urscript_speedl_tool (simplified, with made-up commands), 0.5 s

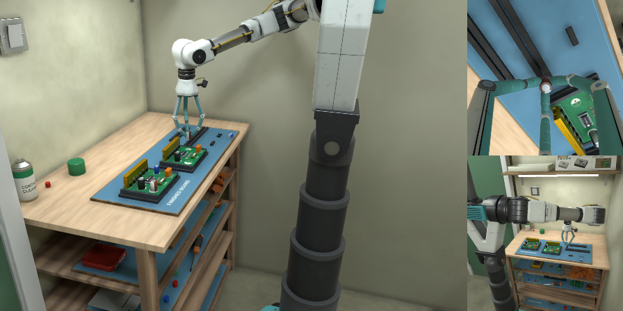R -151 506 1276, 0 100 0, 26 0 -97, 15, tips 0 -13 198, 13 7 199, -12 7 199. Base. Camera 567, 1 42 91, 100 -3 0

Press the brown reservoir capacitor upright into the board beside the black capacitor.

speedl(in_tool([0.001, 0.000, -0.019, 0.00, 0.00, 0.00]), a=5)
rq_move(255)
set_thumb([0.000, 0.000, 0.000])
set_index([0.000, 0.000, 0.000])
set_middle([0.000, 0.000, 0.000])
set_base([0.000, 0.000, 0.000])
